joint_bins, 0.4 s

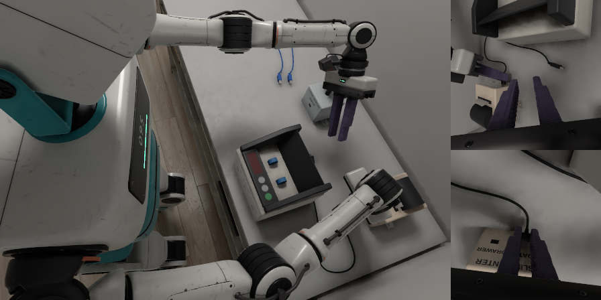R joints 66 -1 -54 38 42 -73 17, 684 -56 45, 31 8 -95, -26 97 0, 15. L joints 69 18 -41 40 84 -91 33, 627 119 150, -2 -64 -77, -35 72 -60, 26. Torso joints 349. Base. Camera 240 -202 797, 9 40 -91, 99 -8 6

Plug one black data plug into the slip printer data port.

128 128 128 126 129 129 127 67 128 127 128 126 128 128 127 51 128 128 128 128
